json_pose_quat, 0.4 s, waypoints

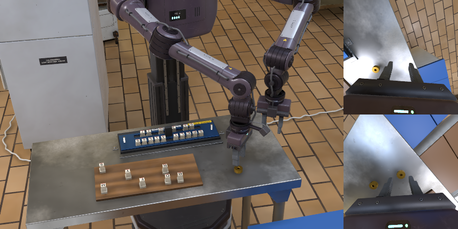R 576 13 62, 0 0 -100, 65 -76 0, 44. L 497 183 85, -1 -1 -100, 64 77 -1, 44. Base. Camera 1735 -615 1118, -79 27 -55, 35 94 -4
{"right": {"position": [0.576, 0.013, 0.062], "rotation": [0.000, 0.937, 0.349, -0.001], "gripper": 0.044}, "left": {"position": [0.497, 0.183, 0.085], "rotation": [0.001, -0.339, -0.941, 0.004], "gripper": 0.044}, "base": [0.000, 0.000, 0.000]}

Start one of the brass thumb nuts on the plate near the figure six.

{"right": {"position": [0.577, 0.013, 0.062], "rotation": [0.000, 0.937, 0.349, 0.001]}, "left": {"position": [0.502, 0.188, 0.062], "rotation": [-0.003, -0.330, -0.944, 0.002]}}
